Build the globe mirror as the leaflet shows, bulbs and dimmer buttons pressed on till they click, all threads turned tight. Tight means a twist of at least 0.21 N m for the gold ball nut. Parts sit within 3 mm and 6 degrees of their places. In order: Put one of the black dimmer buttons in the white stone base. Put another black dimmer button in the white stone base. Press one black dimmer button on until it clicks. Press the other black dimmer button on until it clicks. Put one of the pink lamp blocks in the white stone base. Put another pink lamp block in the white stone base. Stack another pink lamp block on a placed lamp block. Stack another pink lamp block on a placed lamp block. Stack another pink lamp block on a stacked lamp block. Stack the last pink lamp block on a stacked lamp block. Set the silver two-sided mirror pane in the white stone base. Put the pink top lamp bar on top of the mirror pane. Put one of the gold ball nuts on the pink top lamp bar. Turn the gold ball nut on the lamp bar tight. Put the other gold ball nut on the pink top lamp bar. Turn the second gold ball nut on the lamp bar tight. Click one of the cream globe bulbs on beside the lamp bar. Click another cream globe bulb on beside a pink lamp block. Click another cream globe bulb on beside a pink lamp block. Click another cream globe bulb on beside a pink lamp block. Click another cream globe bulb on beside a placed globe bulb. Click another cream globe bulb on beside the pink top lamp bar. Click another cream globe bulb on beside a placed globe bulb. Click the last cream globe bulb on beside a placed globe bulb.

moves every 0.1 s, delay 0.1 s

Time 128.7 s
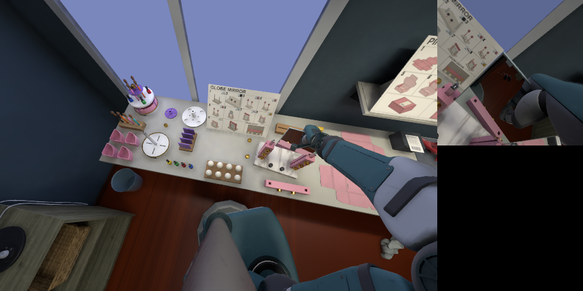C567 R589646316512599501529495596000t516538624i524553625m506553625e551533230 E580567

R498503501503500500500
R498505501
R499505500501500500500
R500505500
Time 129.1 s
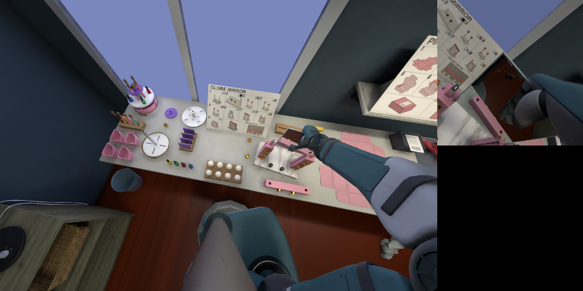C567 R588648317513599504529493595000t516538624i524553625m506553625e551533231 E580567

R500505500
R500503500
R500500499
hold
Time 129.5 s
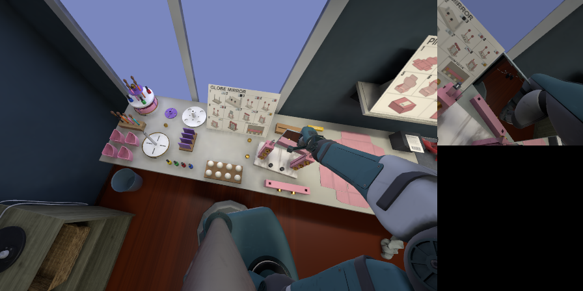C567 R588650317513599504529492595000t516538624i524553625m506553625e552534232 E580567

hold
R500509500
R501520500
R501526499
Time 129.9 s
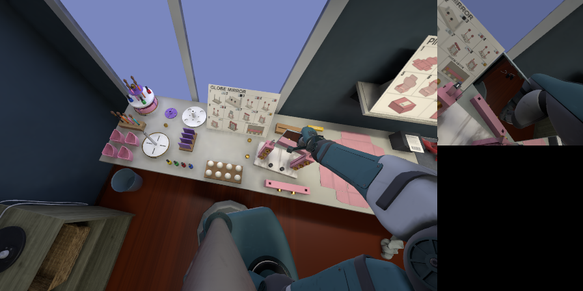C567 R588651317513599504530492595000t516538624i524553625m506553625e552535234 E580567

R501525499
R501520499
R500514499
R500507499
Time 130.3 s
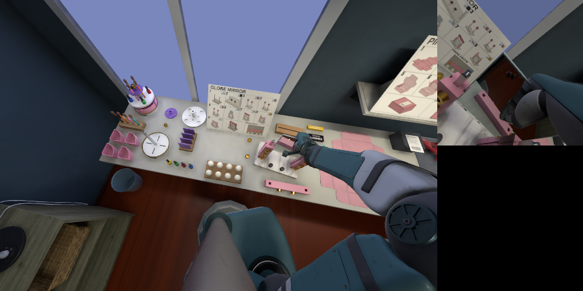C567 R589662317513599504530493595000t516538624i524553625m506553625e556539240 E580567

hold
hold
hold
R500506500500500500500
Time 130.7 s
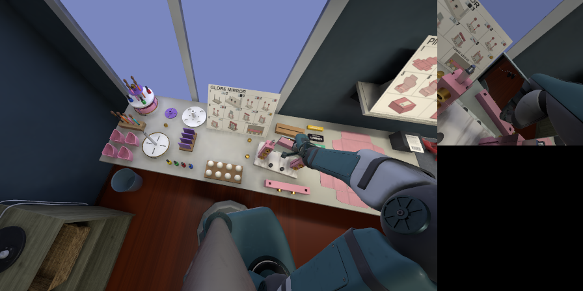C567 R589664316513599504530492595000t516538624i524553625m506553625e556541242 E580567

R500514500
R500519500t501518493
R500520500
R500520500
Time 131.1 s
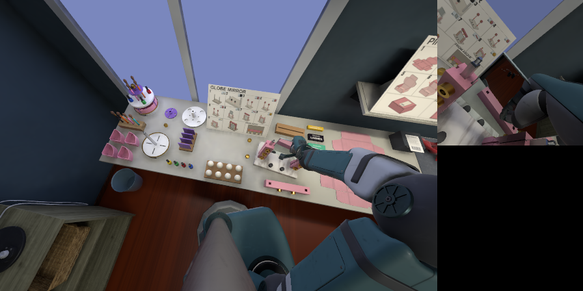C567 R589671316513599504530493595000t516538624i524553625m506553625e558544245 E580567

R500518500
R500514500
R499509499
R499504499
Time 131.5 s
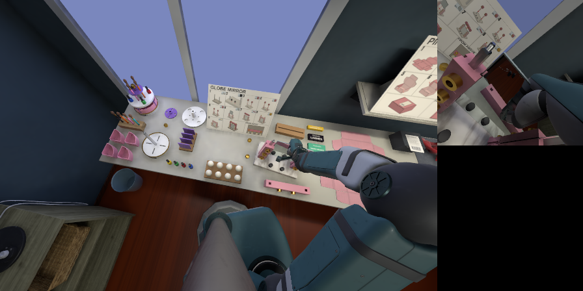C567 R589678317513599504530493595000t516538624i524553625m506553625e560549250 E580567

R500502499
hold
hold
R500498499
R500495499
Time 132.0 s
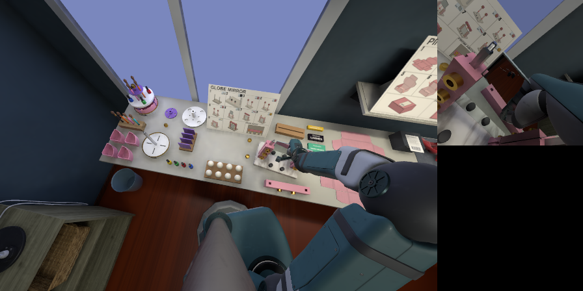C567 R589678317513599504530492595000t515538624i524553625m506553625e560549251 E580567

R500493499
R500492499
R500494500
hold
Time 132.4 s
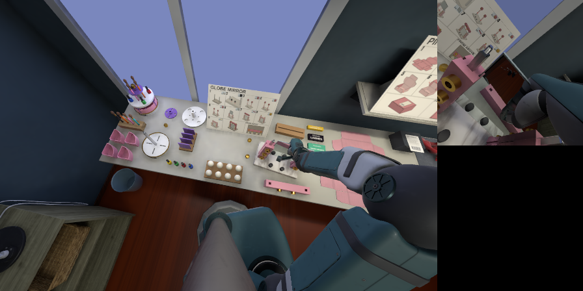C567 R589676317513599504530492595000t515538624i524553625m506553625e560547249 E580567

hold
hold
R499502500
R499506500500501501500
R500508500
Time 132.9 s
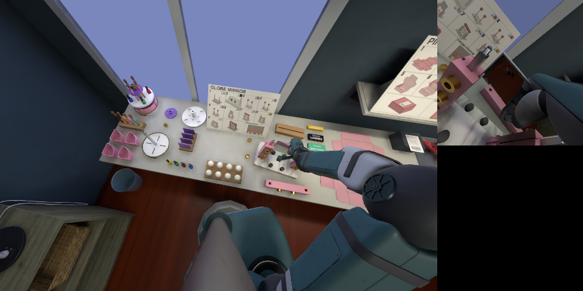C567 R589677317513599504530492595000t515538624i524553625m506553625e560548250 E580567

R500507500
R500504499
hold
hold
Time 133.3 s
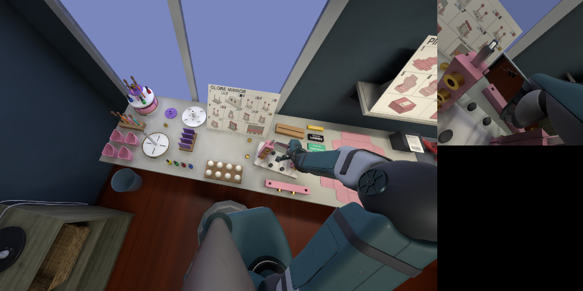C567 R589680317512599504531493595000t515538624i524553625m506553625e561550251 E580567

hold
R500508500
R500518500i497489495m500492496
R500524501
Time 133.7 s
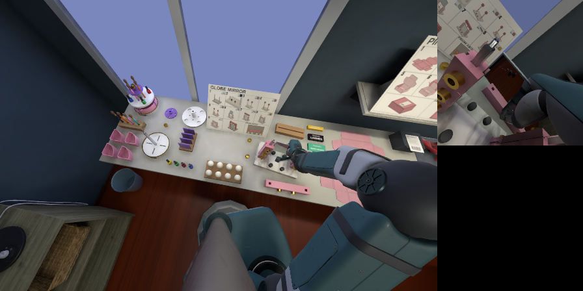C567 R589681317512599504531493595000t515538624i524553625m506553625e561551252 E580567

R500523501
R500519500500500500500
R500513500
R500506500
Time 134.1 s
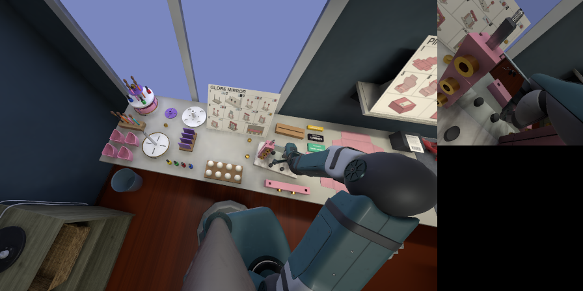C567 R589691317512599503531493595000t515538624i524552625m507553625e564559258 E580567

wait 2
R499501500t501514495i498493497m499495497
Rt500505499i499498499m500498499
Rt500499500i500501500m500501500
Rt500497500i500503500m500503500
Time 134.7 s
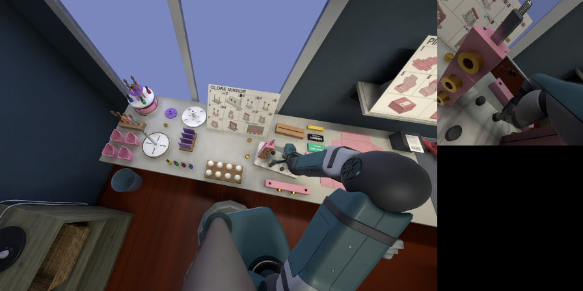C567 R589693317512599504531493595001t515537624i523553625m506553625e564560259 E580567

Rt500495500i500505500m500505500
Rt500483500i502518500m500519500
Rt500473500i500526500m500528500
Rt500480500i500523500
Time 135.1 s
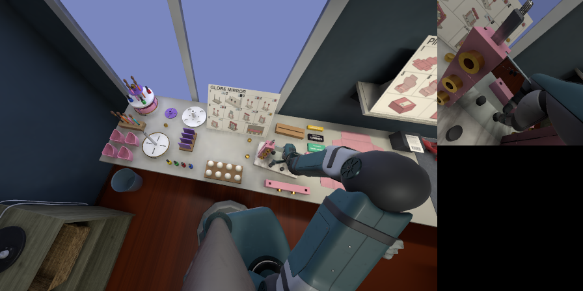C567 R589693317512599503531493595016t515530625i524561625m507561625e564560259 E580567

hold
Rm500503500
hold
hold
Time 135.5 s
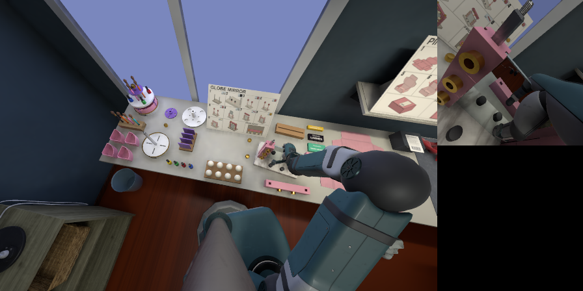C567 R589693317512599503531493595058t515510625i524583625m506583625e564560259 E580567

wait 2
R501499499
R501493499
R500484500
R500469500
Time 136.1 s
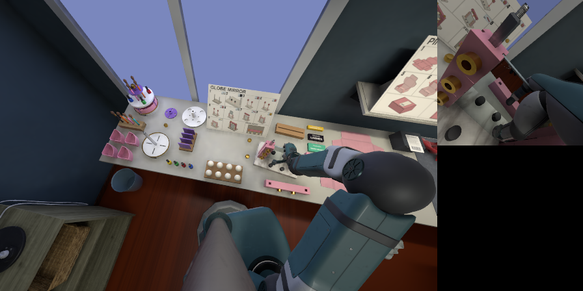C567 R589691317512599503531493595058t515510625i524583625m506583625e564559258 E580567

R500455499
R500449495499499499500
R501450489499498498500
R503464473498497495500
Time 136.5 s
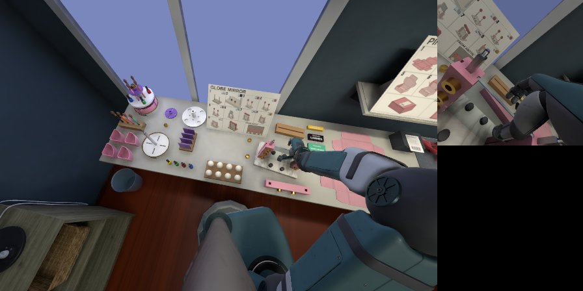C567 R589672315513599503529493595058t515510625i524583625m506583625e559546248 E580567

R504481457496495492500
R505503453495494491500
R505521455495495492500
R505536461496496493500
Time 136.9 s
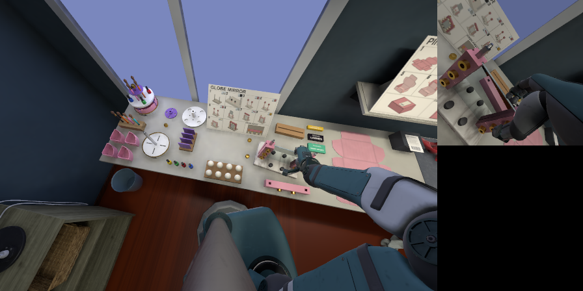C567 R591667298525597500522495598058t515510625i524583625m506583625e556537236 E580567

R505544467497497494500
R504547471497498495500
R504548474497498495500
R504548477497498496500
